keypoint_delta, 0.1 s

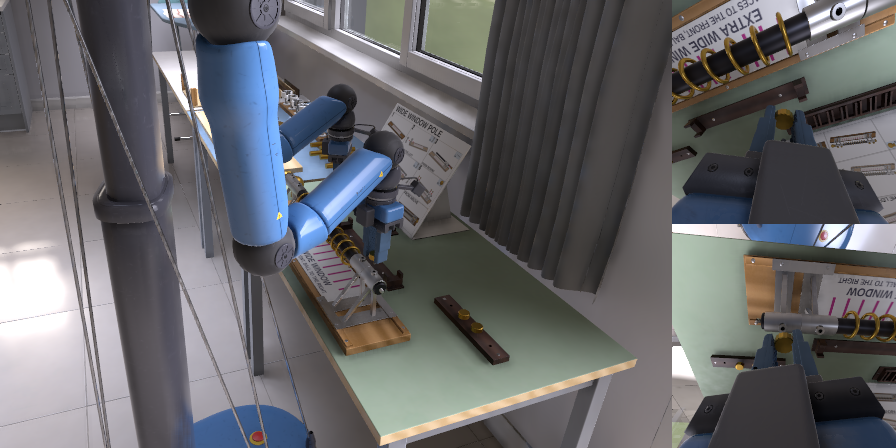R 106 601 1026, 0 100 0, -61 0 80, 24. L 35 612 1412, 2 100 3, 16 -4 99, 24. Base. Camera 781, 2 46 89, 100 -4 0

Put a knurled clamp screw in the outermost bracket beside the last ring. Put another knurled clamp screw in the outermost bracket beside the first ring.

R500500500497500505504500495 L460497535481501491514500506 B500500500
